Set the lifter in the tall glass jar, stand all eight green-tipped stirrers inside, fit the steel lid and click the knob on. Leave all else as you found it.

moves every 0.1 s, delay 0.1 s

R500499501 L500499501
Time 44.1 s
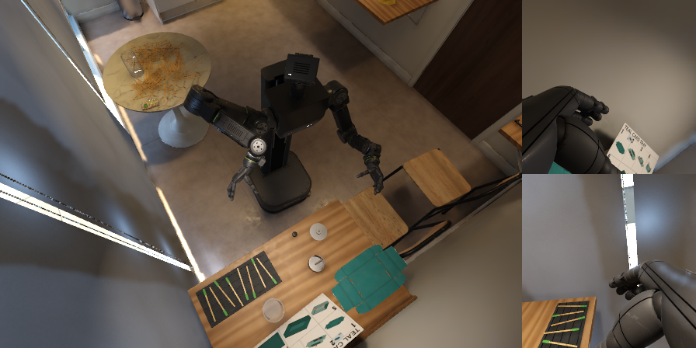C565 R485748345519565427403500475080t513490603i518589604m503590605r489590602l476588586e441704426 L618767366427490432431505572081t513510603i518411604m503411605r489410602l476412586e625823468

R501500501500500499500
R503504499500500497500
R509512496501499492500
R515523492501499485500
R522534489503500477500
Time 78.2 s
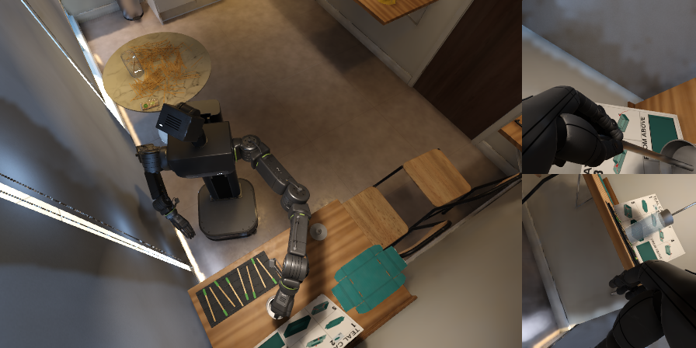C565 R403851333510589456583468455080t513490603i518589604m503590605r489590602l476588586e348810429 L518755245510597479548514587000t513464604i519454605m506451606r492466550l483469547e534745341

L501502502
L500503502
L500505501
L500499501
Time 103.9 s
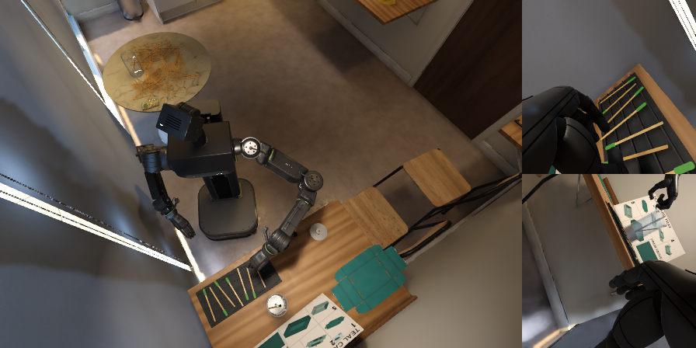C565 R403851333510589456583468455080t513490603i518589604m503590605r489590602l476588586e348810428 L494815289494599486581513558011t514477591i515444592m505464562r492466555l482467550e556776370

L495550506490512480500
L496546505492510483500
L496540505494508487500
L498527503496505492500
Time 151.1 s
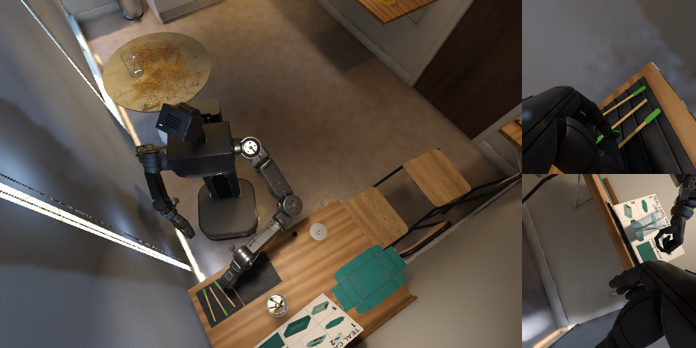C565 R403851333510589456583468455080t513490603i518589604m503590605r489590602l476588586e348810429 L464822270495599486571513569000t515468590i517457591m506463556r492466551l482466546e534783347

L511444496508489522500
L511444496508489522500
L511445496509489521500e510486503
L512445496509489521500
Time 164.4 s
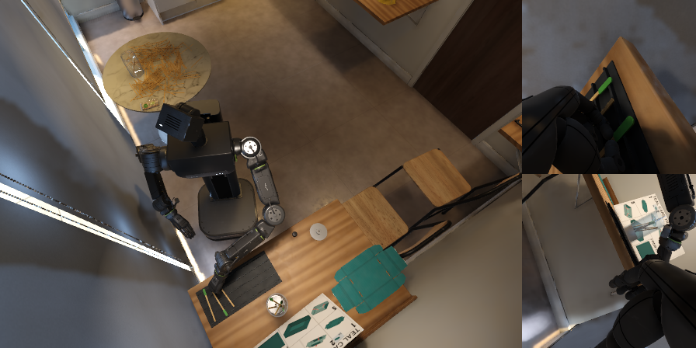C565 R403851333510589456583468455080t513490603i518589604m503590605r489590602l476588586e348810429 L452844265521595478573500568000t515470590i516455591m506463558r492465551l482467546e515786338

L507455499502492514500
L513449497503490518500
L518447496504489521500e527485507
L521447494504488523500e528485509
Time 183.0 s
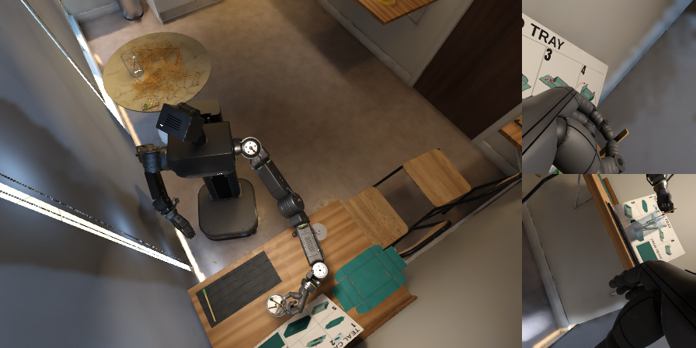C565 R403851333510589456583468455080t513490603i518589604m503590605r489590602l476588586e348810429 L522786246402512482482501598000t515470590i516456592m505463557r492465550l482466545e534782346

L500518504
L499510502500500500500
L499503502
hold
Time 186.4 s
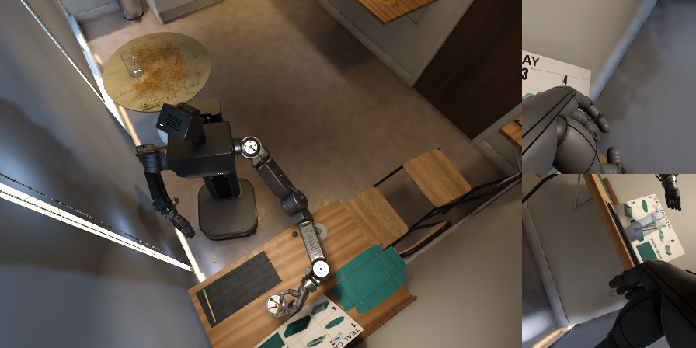C565 R403851333510589456583468455080t513490603i518589604m503590605r489590602l476588586e348810429 L518776248404527489492511599010t514477590i514445591m505463562r492466555l482467550e538776347

L442477506490512480500
L439484506490512480500
L438488507490511480500
L438491507489511480500
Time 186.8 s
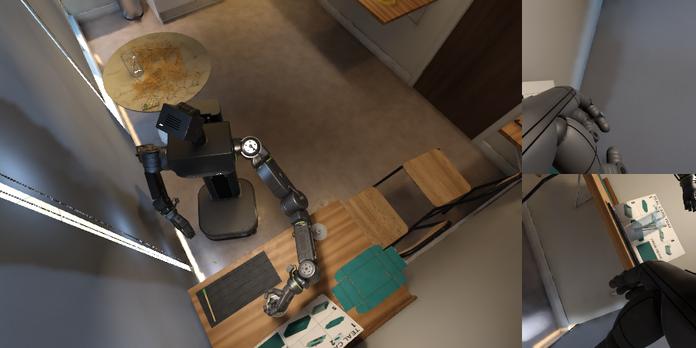C565 R403851333510589456583468455080t513490603i518589604m503590605r489590602l476588586e348810429 L501768250412547497508522597010t514476590i515444592m505463562r492467555l482467550e537773345

L438493507489511480500e488489488
L437497507490511480500
L437500507490511480500
L437504507490512480500
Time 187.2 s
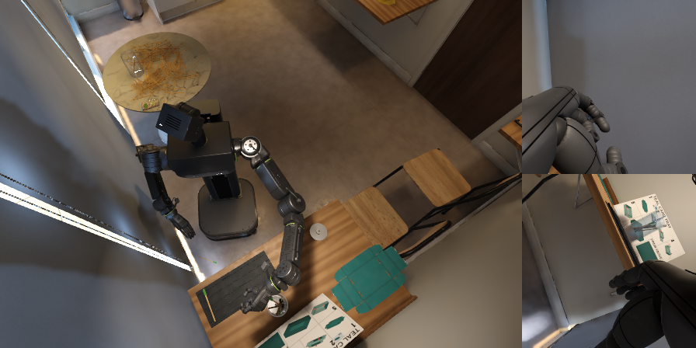C565 R403851333510589456583468455080t513490603i518589604m503590605r489590602l476588586e348810429 L482767251424565500525529592010t514476590i515444592m505463562r492467555l482467550e533770342

L439508507490512480500
L440515507490512479500
L443521507489511480500
L447529507489511480500
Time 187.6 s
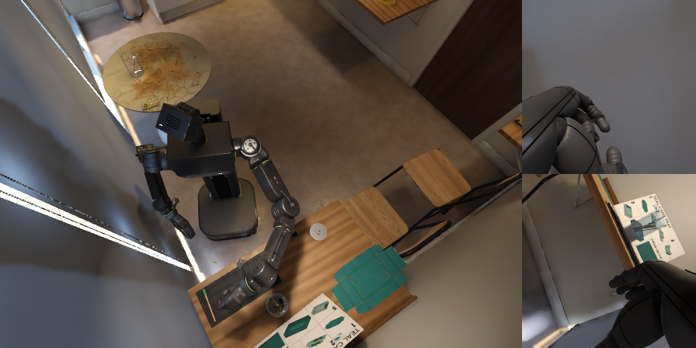C565 R403851333510589456583468455080t513490603i518589604m503590605r489590602l476588586e348810429 L463770253441580501544531585010t514476590i515444592m505463562r492467555l482467550e526768336

L453536507489511480500e476501489
L460543506490511480500e478502491
L467549505490511480500
L475553504490511480500
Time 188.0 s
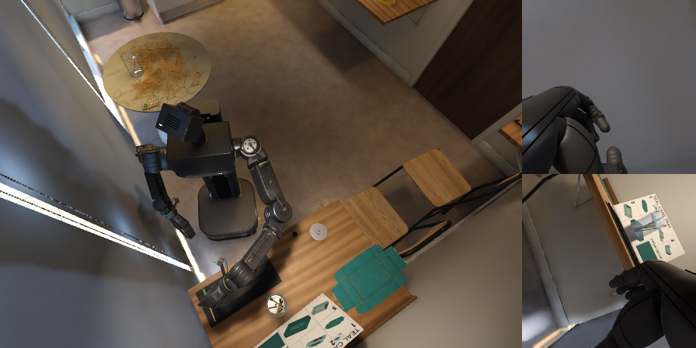C565 R403851333510589456583468455080t513490603i518589604m503590605r489590602l476588586e348810429 L448781255460592497560528575010t514476590i515444592m505463562r492467555l482467550e518768333

L480556504489511480500
L485558504489511479500
L488559504490511479500
L489559504490511480500
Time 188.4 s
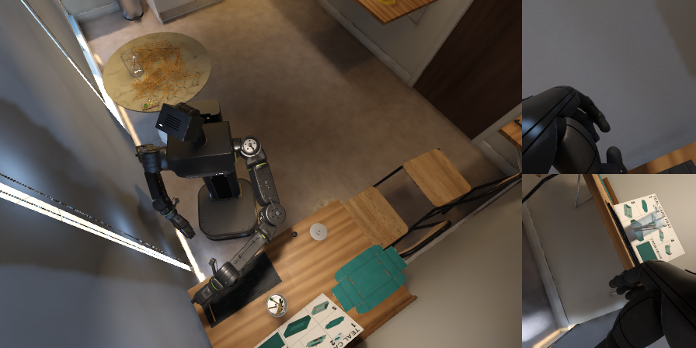C565 R403851333510589456583468455080t513490603i518589604m503590605r489590602l476588586e348810429 L441799255480598490574521564010t514476590i515444592m505463562r492467555l482467550e512772332

L490559504490511480500
L491559504490512480500
L492557503490511481500e479513499
L493552503492509484500
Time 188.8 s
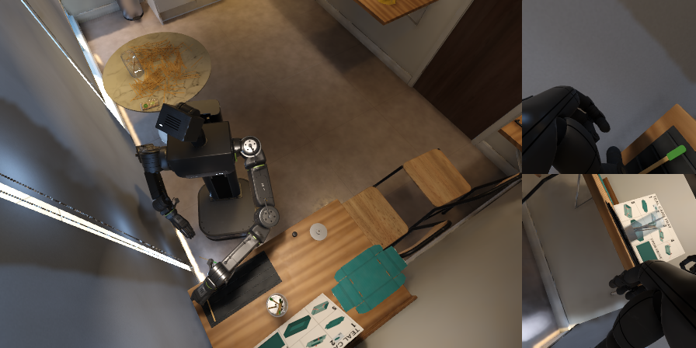C565 R403851333510589456583468455080t513490603i518589604m503590605r489590602l476588586e348810429 L438820256503598480586508551010t514476590i515444592m505463562r492467555l482467550e505778331

L495544503494506488500
L498530502496504493500
L499516502
hold
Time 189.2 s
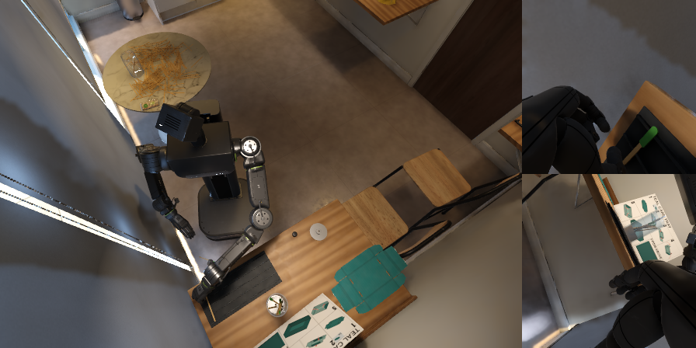C565 R403851333510589456583468455080t513490603i518589604m503590605r489590602l476588586e348810429 L437833256513595473589500545010t514476590i515444592m505463562r492467555l482467550e501781332

hold
hold
hold
L500506501
L500512501
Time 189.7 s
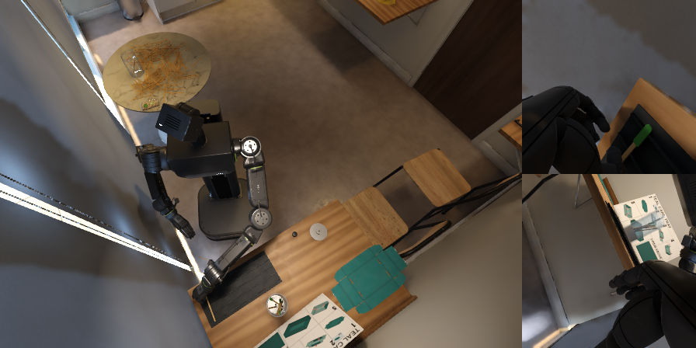C565 R403851333510589456583468455080t513490603i518589604m503590605r489590602l476588586e348810429 L437834256514595472590500544010t514476590i515444592m505463562r492467555l482467550e501781332

L500517502
L500517502
L500516502
L500514501
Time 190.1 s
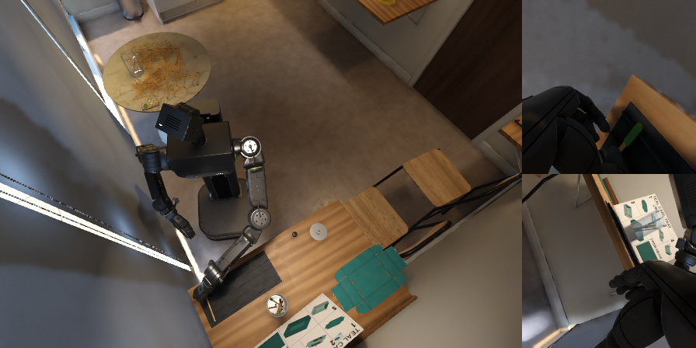C565 R403851333510589456583468455080t513490603i518589604m503590605r489590602l476588586e348810429 L436839256514595472590500544010t514476590i515444592m505463562r492467555l482467550e499784332

L500512501
L500509501
hold
L501502501
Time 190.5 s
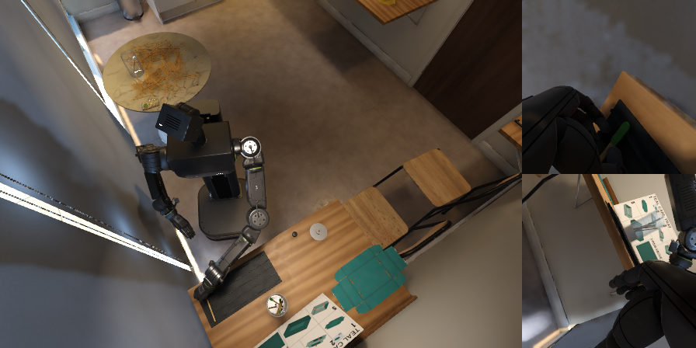C565 R403851333510589456583468455080t513490603i518589604m503590605r489590602l476588586e348810429 L436843256514595472590500544010t514476590i515444592m505463562r492467555l482467550e498786333

hold
hold
hold
Lt501496501i501505500
hold
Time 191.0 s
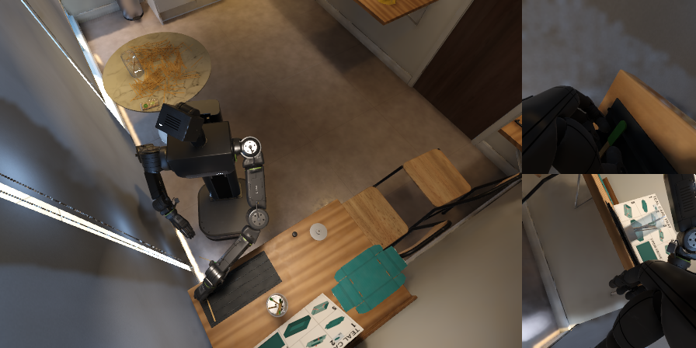C565 R403851333510589456583468455080t513490603i518589604m503590605r489590602l476588586e348810429 L436844256514595472590500544010t514476590i515444592m505463562r492467555l482467550e497786333

Li500505500
Lt500498500i500505500
Li500505500
Lt500498500i501505500
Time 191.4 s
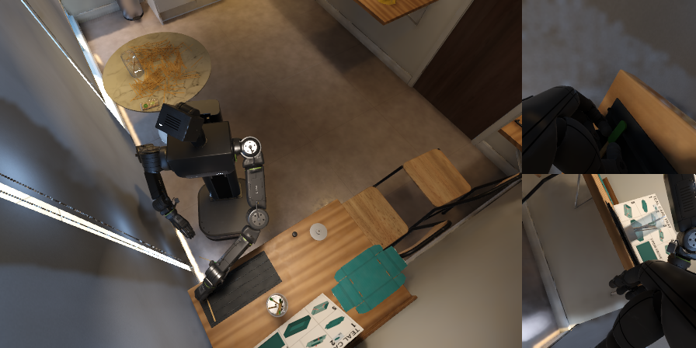C565 R403851333510589456583468455080t513490603i518589604m503590605r489590602l476588586e348810429 L436844256514595472590500544003t515472591i515451592m505463562r492467555l482467550e497786333

Lt500497500i501506500
Lt500500499i500502499
Lt500498498i500503497m500500498r500500498l500500498
Lm500500497
Lt501495498i501504498r500500497
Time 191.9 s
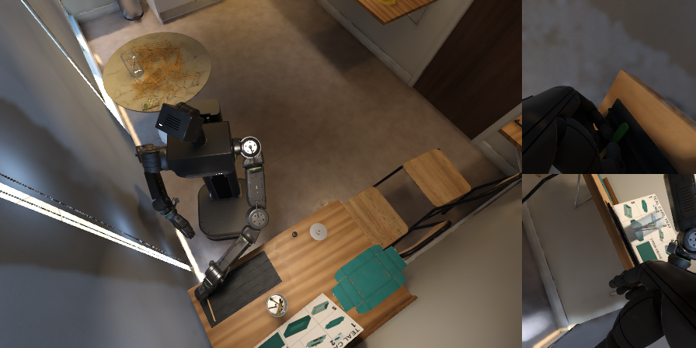C565 R403851333510589456583468455080t513490603i518589604m503590605r489590602l476588586e348810429 L436844256514595472590500544001t514472591i515454592m505463562r492467555l482467550e497786333

Lm500500497l500500498
Lr500500498
Lm500500497r500499498l500500498
hold
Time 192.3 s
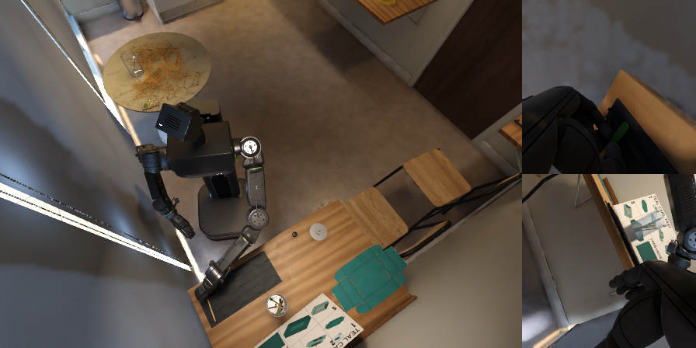C565 R403851333510589456583468455080t513490603i518589604m503590605r489590602l476588586e348810429 L436844256514595472590500544001t515472590i516454592m505463557r492466551l482467547e497786333

hold
L501483501502497504500
L503467500504495508500r499499499l500499499
L511452498506492513500
L521446497508490517500e531483498
